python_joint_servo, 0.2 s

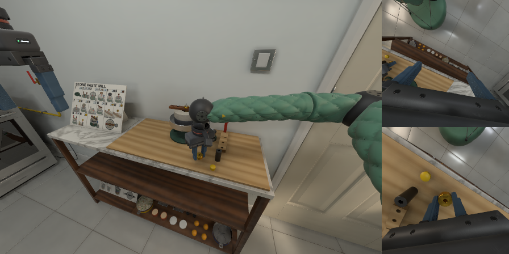R joints 100 33 -94 126 -82 86 -118, 562 -2 59, 0 0 -100, -51 86 0, 30. L joints 156 74 -108 135 136 -110 66, 376 346 354, 0 0 -100, 0 100 0, 110. Torso joints 444. Camera 149 8 447, 86 5 -51, 6 -100 0
right.servo_j([1.749, 0.574, -1.634, 2.194, -1.440, 1.506, -2.066])
right.gripper.move(0.030)
left.servo_j([2.721, 1.298, -1.878, 2.349, 2.367, -1.912, 1.146])
left.gripper.move(0.110)
torso.move(0.444)

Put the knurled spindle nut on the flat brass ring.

right.servo_j([1.796, 0.555, -1.602, 2.122, -1.371, 1.540, -2.133])
right.gripper.move(0.001)
left.servo_j([2.721, 1.297, -1.878, 2.348, 2.367, -1.913, 1.146])
